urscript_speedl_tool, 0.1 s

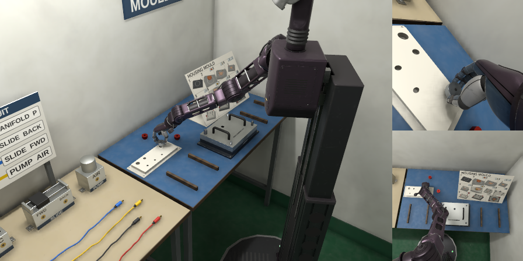R -174 1024 1387, 0 100 1, -93 -1 38, 25, tips 12 20 104, 19 58 105, 3 57 105, -8 33 50, -18 33 45. Base. Camera 1070, 0 57 82, 100 0 0

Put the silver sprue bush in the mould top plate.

speedl(in_tool([-0.068, -0.068, -0.136, 0.00, 0.00, 0.13]), a=5)
rq_move(221)
set_thumb([0.000, 0.000, 0.000])
set_index([0.000, 0.000, 0.000])
set_middle([0.000, 0.000, 0.000])
set_ring([0.000, 0.000, 0.000])
set_little([0.000, 0.000, 0.000])
set_base([0.000, 0.000, 0.00])
